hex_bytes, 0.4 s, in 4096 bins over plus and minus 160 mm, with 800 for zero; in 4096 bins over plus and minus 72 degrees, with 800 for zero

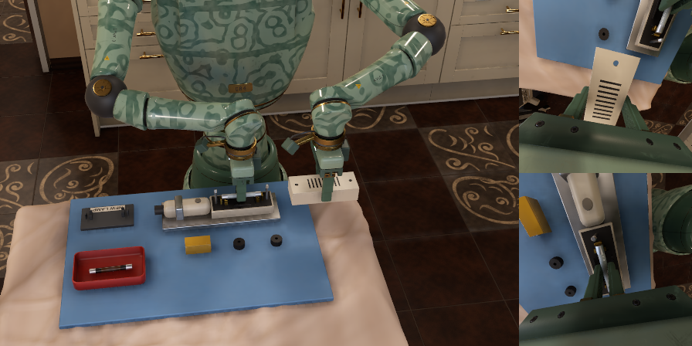R -39 1106 1231, -1 100 0, -13 0 99, 11. L 142 1031 1174, -1 100 1, -13 -1 99, 56. Base. Camera 1949, 0 65 76, 100 0 0

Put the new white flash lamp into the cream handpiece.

7FE7FB82E7FC7FF7F8ED78008008008008008008A0800800800
